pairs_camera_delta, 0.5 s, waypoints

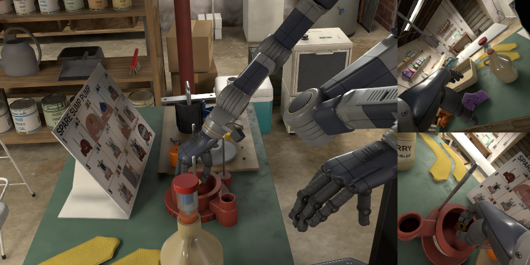R -7 128 1197, 5 86 51, -95 20 -24, 20, tips 15 28 124, 25 63 125, 6 63 125, -10 43 56, -22 41 51. L 203 130 698, -20 90 38, 96 10 26, 96, tips 15 12 123, 21 -106 124, 4 -106 125, -13 -107 122, -28 -104 102. Base. Camera 789, -5 -86 -51

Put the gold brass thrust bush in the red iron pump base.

R: position x=+1 y=+12 z=+7 rotation rx=-0.1 ry=+0.0 rz=+0.0 grip=-15 thumb thumb_x=+1 thumb_y=+12 thumb_z=-3 index index_x=-1 index_y=-6 index_z=-1 middle middle_x=+0 middle_y=-5 middle_z=-2 ring ring_x=+0 ring_y=-1 ring_z=+0 little little_x=+1 little_y=-1 little_z=+1 | base forward=+0 left=+0 turn_left=+0.0
